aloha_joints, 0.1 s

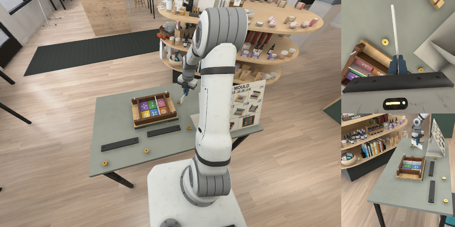R joints 8 31 106 -1 43 33, 577 -71 969, 1 -1 -100, -65 -76 0, 3. Torso joints 540. Base. Camera -4 137 1563, 59 -11 -80, -18 -98 0
[0.133, 0.540, 1.842, -0.012, 0.753, 0.584, 0.03, 0.540, 0.000, 0.000, 0.000]

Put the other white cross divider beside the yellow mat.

[0.021, 0.526, 1.868, 0.002, 0.748, 0.495, 0.00, 0.540, 0.000, 0.000, 0.000]
